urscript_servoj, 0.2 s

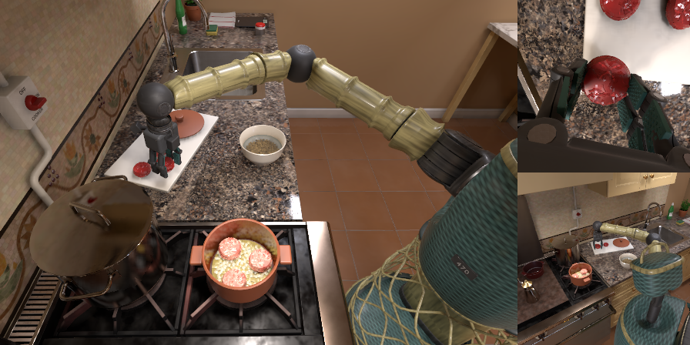R joints 117 67 68 85 94 92 68, 770 -606 1009, 8 -9 -99, -79 -62 -1, 52. Torso joints 554. Base. Camera 784 81 1638, -29 -62 -72, -91 41 1
servoj([2.0499, 1.1700, 1.1869, 1.4921, 1.6371, 1.5974, 1.1909])
rq_move(137)
set_torso([0.554])
set_base([0.000, 0.000, 0.0000])

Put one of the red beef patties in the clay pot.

servoj([2.0746, 1.1928, 1.2198, 1.6056, 1.6412, 1.6527, 1.3355])
rq_move(139)
